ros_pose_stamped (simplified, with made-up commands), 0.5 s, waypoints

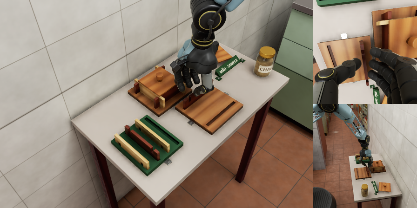R 643 -231 90, 8 -3 -100, 89 -45 9, 16, tips 0 -20 175, 30 19 178, 0 19 178, -30 19 178. Camera 380 439 766, 35 -59 -73, -87 -49 -3
pose: {position: {x: 0.6433, y: -0.2307, z: 0.0900}, orientation: {x: 0.850, y: 0.524, z: 0.027, w: 0.037}}
gripper: {position: 0.0163}
thumb: {thumb_x: 0.0000, thumb_y: -0.0204, thumb_z: 0.1754}
index: {index_x: 0.0303, index_y: 0.0192, index_z: 0.1779}
middle: {middle_x: 0.0000, middle_y: 0.0192, middle_z: 0.1778}
ring: {ring_x: -0.0303, ring_y: 0.0187, ring_z: 0.1775}

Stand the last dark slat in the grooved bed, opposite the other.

pose: {position: {x: 0.6747, y: -0.1326, z: 0.0967}, orientation: {x: 0.967, y: 0.252, z: 0.009, w: 0.034}}
gripper: {position: 0.0171}
thumb: {thumb_x: 0.0000, thumb_y: -0.0212, thumb_z: 0.1758}
index: {index_x: 0.0303, index_y: 0.0193, index_z: 0.1780}
middle: {middle_x: 0.0000, middle_y: 0.0193, middle_z: 0.1780}
ring: {ring_x: -0.0303, ring_y: 0.0187, ring_z: 0.1785}
